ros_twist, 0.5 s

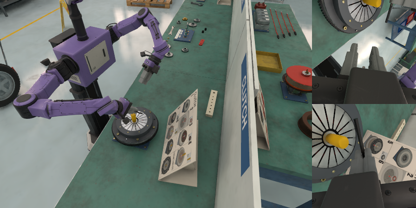R 535 -232 209, 24 67 -70, 25 66 71, 5. L 497 -62 264, -25 -65 -71, -25 -67 70, 24. Base. Camera 936 -745 927, -32 61 -73, 90 45 -2

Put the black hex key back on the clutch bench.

right_twist: {linear: {x: 0.000, y: -0.001, z: 0.000}, angular: {x: 0.00, y: 0.00, z: 0.00}}
right_gripper: {position: 0.000}
left_twist: {linear: {x: 0.008, y: -0.162, z: -0.041}, angular: {x: 0.00, y: 0.00, z: 0.00}}
left_gripper: {position: 0.024}
cmd_vel: {linear: {x: 0.000, y: 0.000}, angular: {z: 0.000}}
